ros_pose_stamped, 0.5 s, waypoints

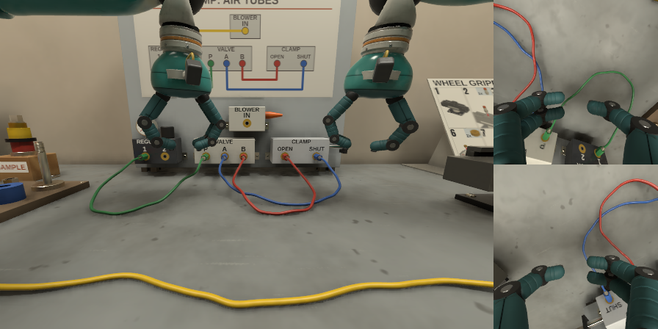R 527 -197 92, 10 6 -99, 41 91 10, 29, tips 0 -23 130, 12 22 131, -12 22 130. L 524 108 93, 10 7 -99, -43 90 2, 29, tips 0 24 130, 12 -22 131, -12 -22 131. Base. Head 0 12. Camera 192 0 136, 98 0 -21, 0 -100 0
right_pose: {position: {x: 0.5272, y: -0.1973, z: 0.0921}, orientation: {x: 0.214, y: 0.975, z: 0.040, w: 0.043}}
right_gripper: {position: 0.0287}
right_thumb: {thumb_x: 0.0000, thumb_y: -0.0234, thumb_z: 0.1295}
right_index: {index_x: 0.0115, index_y: 0.0224, index_z: 0.1309}
right_middle: {middle_x: -0.0115, middle_y: 0.0224, middle_z: 0.1305}
left_pose: {position: {x: 0.5245, y: 0.1084, z: 0.0926}, orientation: {x: -0.218, y: 0.974, z: 0.022, w: 0.054}}
left_gripper: {position: 0.0288}
left_thumb: {thumb_x: 0.0000, thumb_y: 0.0237, thumb_z: 0.1298}
left_index: {index_x: 0.0115, index_y: -0.0223, index_z: 0.1306}
left_middle: {middle_x: -0.0115, middle_y: -0.0223, middle_z: 0.1307}
base: {forward: 0.0000, left: 0.0000, turn_left: 0.000}
head: {pan: 0.001, tilt: 0.209}

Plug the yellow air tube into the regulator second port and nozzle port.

right_pose: {position: {x: 0.3993, y: -0.2159, z: 0.0730}, orientation: {x: 0.483, y: 0.875, z: -0.024, w: 0.010}}
right_gripper: {position: 0.0286}
right_thumb: {thumb_x: 0.0000, thumb_y: -0.0239, thumb_z: 0.1300}
right_index: {index_x: 0.0115, index_y: 0.0231, index_z: 0.1306}
right_middle: {middle_x: -0.0115, middle_y: 0.0222, middle_z: 0.1304}
left_pose: {position: {x: 0.3995, y: 0.1742, z: 0.0728}, orientation: {x: -0.484, y: 0.874, z: 0.052, w: 0.017}}
left_gripper: {position: 0.0286}
left_thumb: {thumb_x: 0.0000, thumb_y: 0.0236, thumb_z: 0.1299}
left_index: {index_x: 0.0115, index_y: -0.0223, index_z: 0.1308}
left_middle: {middle_x: -0.0115, middle_y: -0.0226, middle_z: 0.1313}
base: {forward: -0.0001, left: 0.0000, turn_left: 0.000}
